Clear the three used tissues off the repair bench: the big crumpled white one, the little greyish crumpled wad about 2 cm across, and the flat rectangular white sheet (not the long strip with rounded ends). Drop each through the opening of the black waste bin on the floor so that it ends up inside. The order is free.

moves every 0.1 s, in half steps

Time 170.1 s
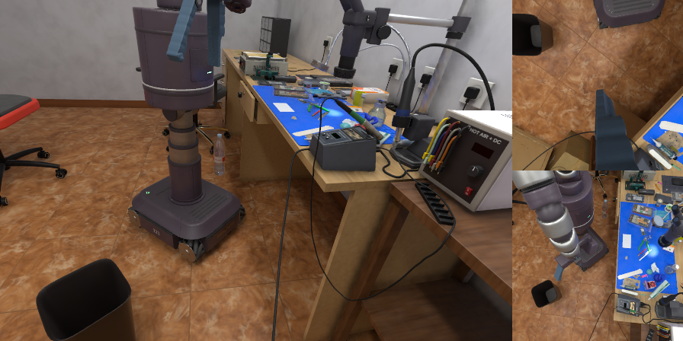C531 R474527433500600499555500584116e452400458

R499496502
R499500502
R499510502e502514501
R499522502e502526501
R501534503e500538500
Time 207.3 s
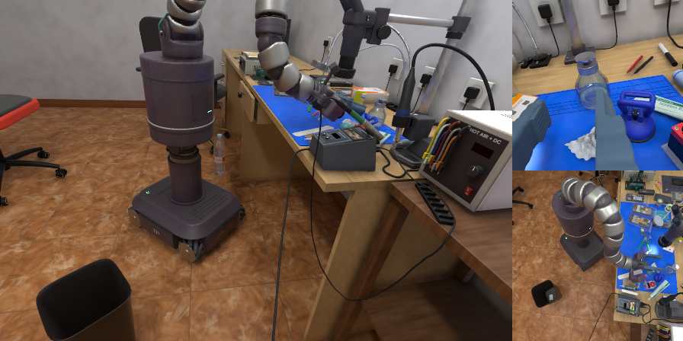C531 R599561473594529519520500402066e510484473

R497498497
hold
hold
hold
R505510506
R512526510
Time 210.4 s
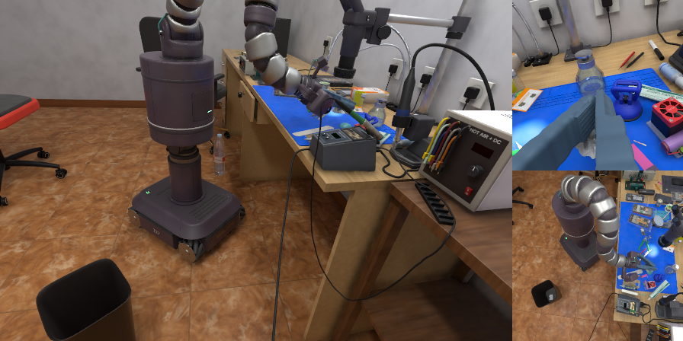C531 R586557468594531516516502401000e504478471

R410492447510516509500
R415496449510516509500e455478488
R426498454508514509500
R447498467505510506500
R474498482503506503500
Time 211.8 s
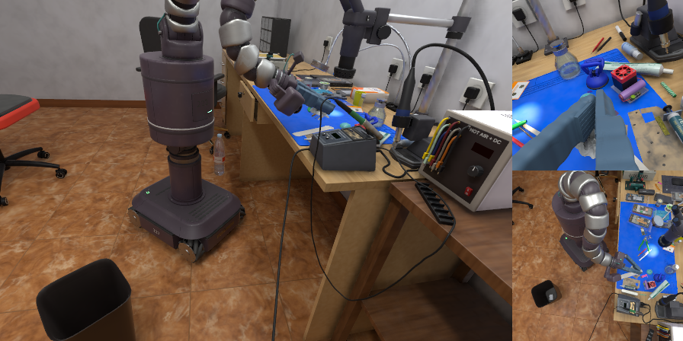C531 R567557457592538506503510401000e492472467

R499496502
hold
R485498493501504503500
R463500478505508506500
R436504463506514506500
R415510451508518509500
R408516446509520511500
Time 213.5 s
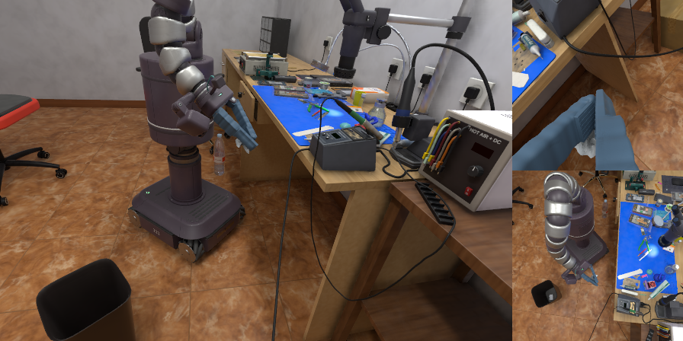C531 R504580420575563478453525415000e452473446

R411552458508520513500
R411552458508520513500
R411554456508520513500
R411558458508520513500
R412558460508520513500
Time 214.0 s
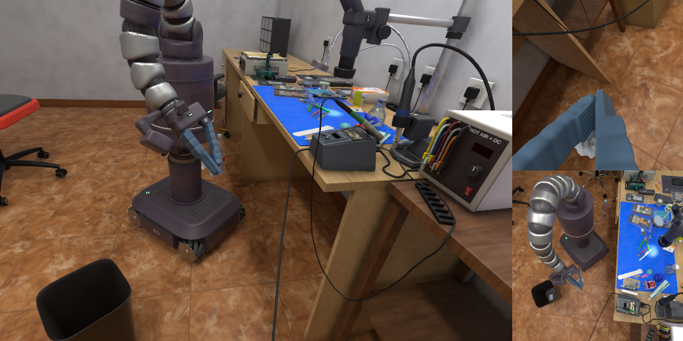C531 R479596408564572472437527427000e434481437

R412558460508520513500
R414558461507520513500
R411562462507520513500
R414558461507520513500
R415560463507520513500e460544486
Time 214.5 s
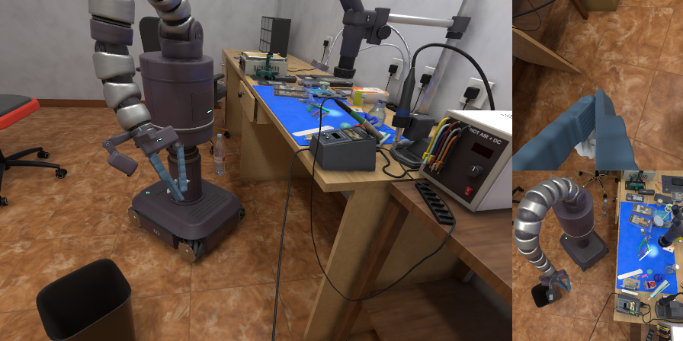C531 R455613397552580469424526441000e416492431

R413560463505522512500e464546489
R411560462505522512500
R415558463505520510500
R414558461503520511500
R413560465503522511500
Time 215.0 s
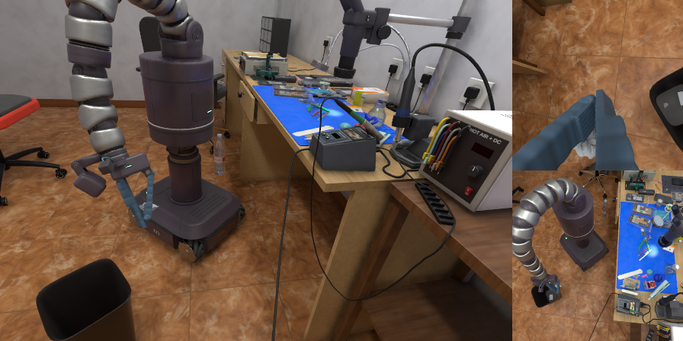C531 R431631387539586466412523457000e402506429

R414558461503522511500
R413560465502522513500
R414556461500522513500
R413560465500522513500
R410558460498524514500
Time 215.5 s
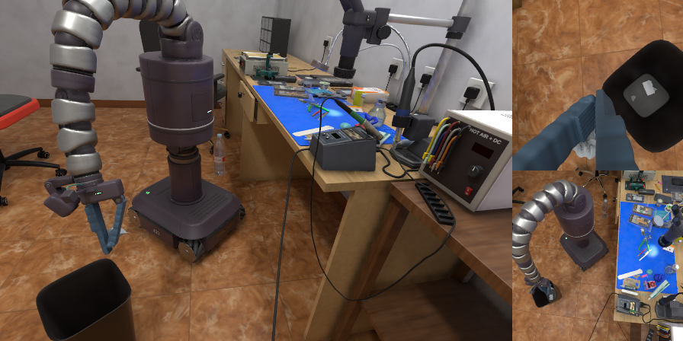C531 R407648377524590463404516476000e391522428

R413560463497524516500
R409560463495524515500
R410560466495524515500
R419554471495522515500
R435542474493518515500
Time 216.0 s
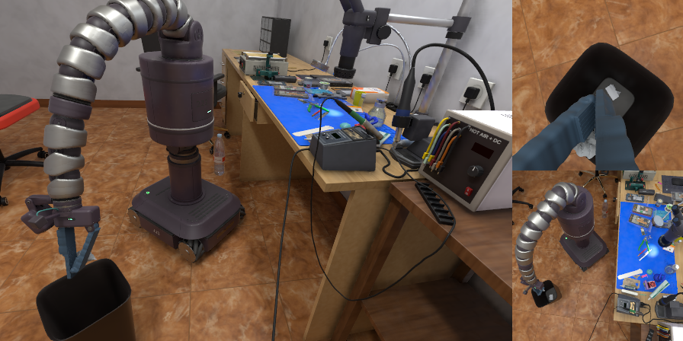C531 R383665370506591459400505496000e389540428

R460524481493512510500
R484510491
R500500494497502503500
hold
hold
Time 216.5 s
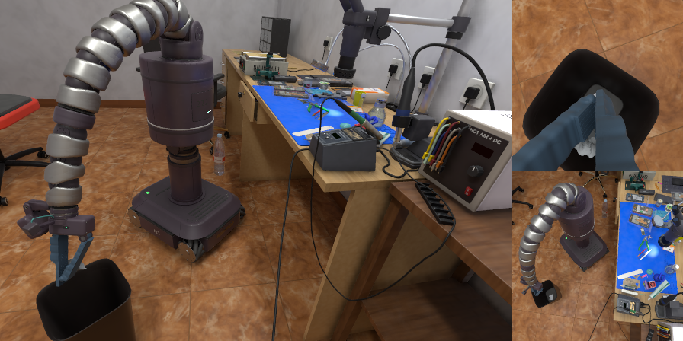C531 R378668367499590456400500502000e390546429

R501496503500500500510
R501496503
hold
hold
R499494502499500502514
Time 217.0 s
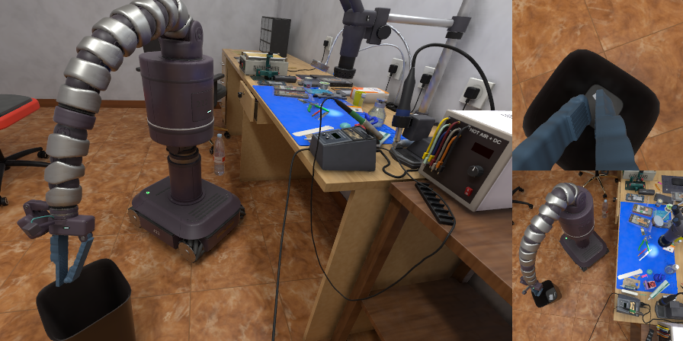C531 R378668367499590456400500502010e390546429

hold
R501496503
hold
R501496503500500500524
hold
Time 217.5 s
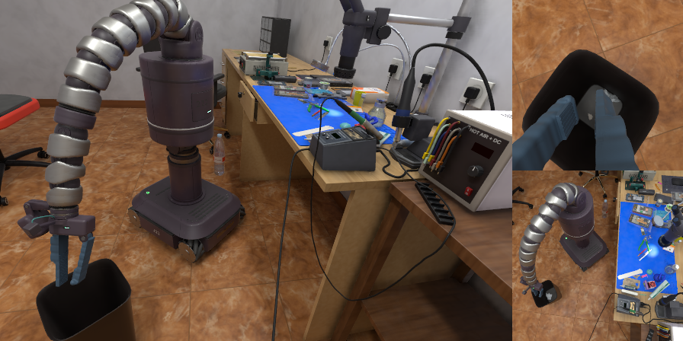C531 R378668367499590456400499502034e390545428

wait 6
R501496503
hold
R501496503
hold
hold
R501480517498500499503e497480501
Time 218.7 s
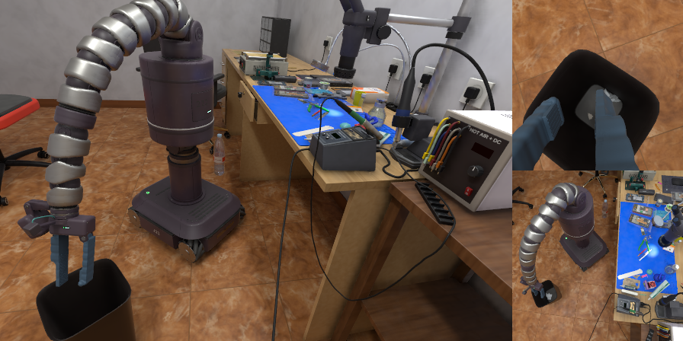C531 R378668367499590456400499502049e391545428

R500466534
R500452548500500500506
R504438562
R506432563502500501503
R506448556
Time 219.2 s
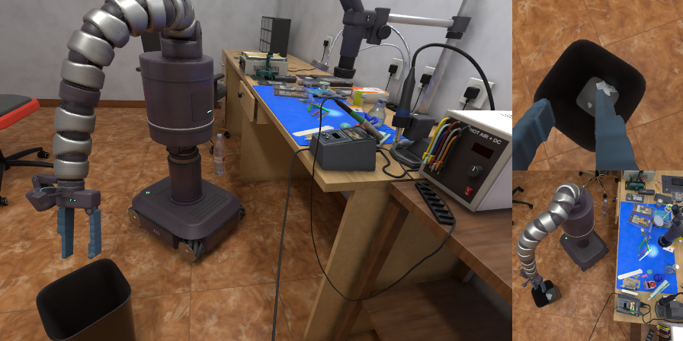C531 R378654381498589455400499502060e393530433

R505460537503500499500e474452517
R504482522e477476501
Re485490493
hold
hold
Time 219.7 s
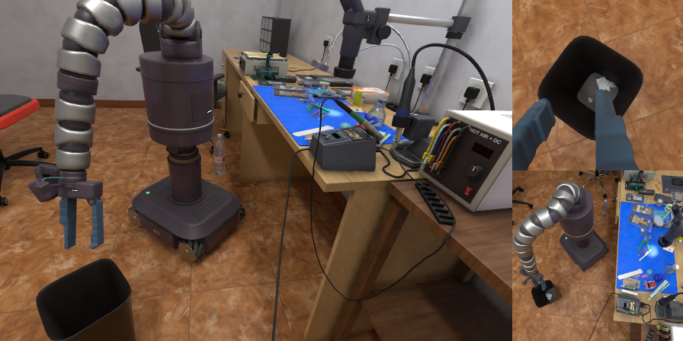C531 R379650385499590456400499502060e390524436

R501498503
hold
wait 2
R499498502
hold
R499496502
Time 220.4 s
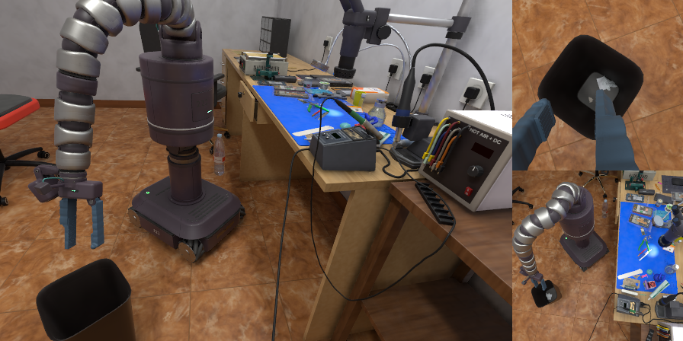C531 R379651385499590456400500502060e390524436

hold
hold
hold
hold
hold
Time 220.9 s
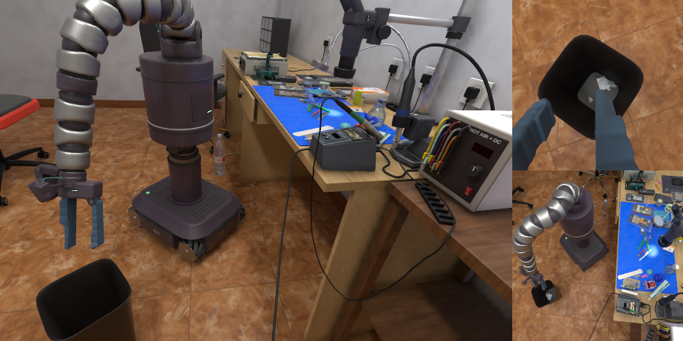C531 R379651385499590456400500502060e390524436

hold
hold
hold
hold
hold
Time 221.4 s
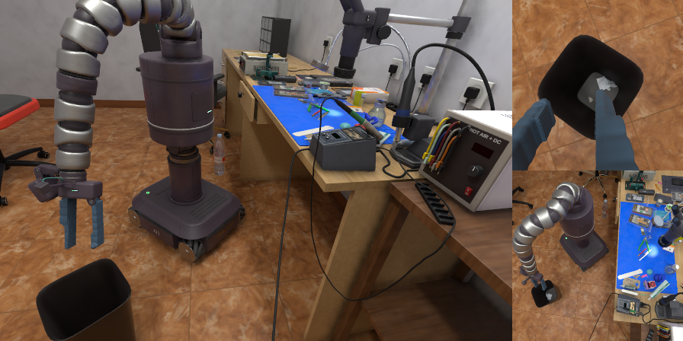C531 R379651385499590456400500502060e390524436

done
